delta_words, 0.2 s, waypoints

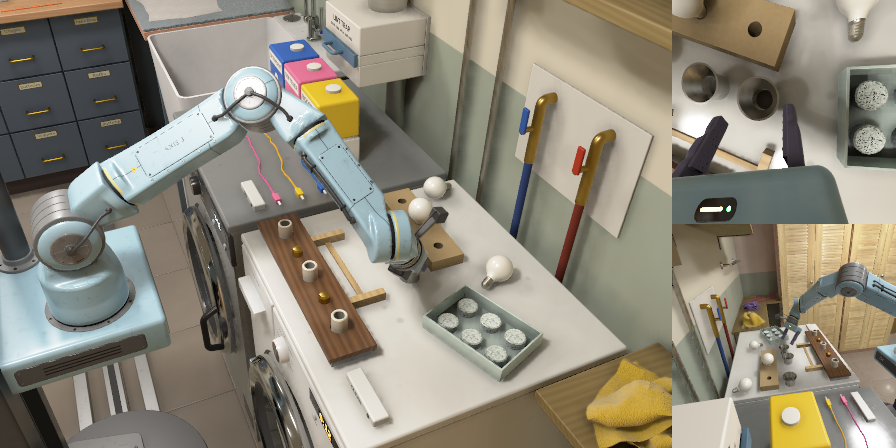R 159 815 922, 39 77 50, 79 0 -62, 69. Base. Camera 883, 0 61 79, 100 0 0

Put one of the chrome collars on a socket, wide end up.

R right 3 down 9 away 7 B500500500
